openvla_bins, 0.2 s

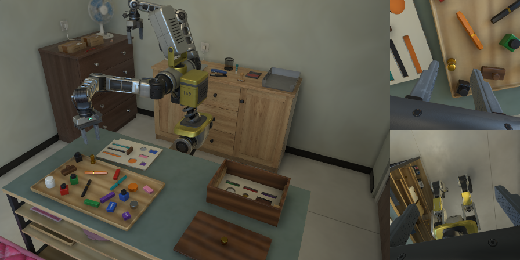R -368 -561 1890, -4 86 51, 42 -45 78, 110. L -468 41 1382, 5 90 44, -75 32 -58, 46. Base. Camera 1747, 4 -86 -51

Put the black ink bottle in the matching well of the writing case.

128 128 128 128 128 128 255 98 126 140 124 138 132 107 128 128 128
